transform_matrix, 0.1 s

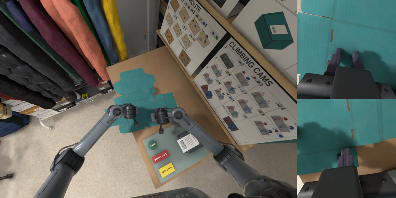R 399 -92 54, 29 4 -96, 12 -99 0, 0. L 461 76 18, 29 4 -96, 12 -99 0, 30. Base. Head -9 69. Camera 215 -8 855, 36 -5 -93, -15 -99 0
right matrix: 0.949 0.122 0.289 0.399 0.116 -0.993 0.038 -0.092 0.292 -0.002 -0.957 0.054; gripper: 0.000
left matrix: 0.950 0.115 0.290 0.461 0.110 -0.993 0.036 0.076 0.292 -0.003 -0.956 0.018; gripper: 0.030
base: 0.000 0.000 0.000
head: -0.151 1.201

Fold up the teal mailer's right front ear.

right matrix: 0.955 0.122 0.271 0.432 0.118 -0.993 0.032 -0.088 0.273 0.001 -0.962 0.067; gripper: 0.040
left matrix: 0.950 0.118 0.288 0.459 0.111 -0.993 0.039 0.076 0.290 -0.005 -0.957 0.011
head: -0.150 1.200
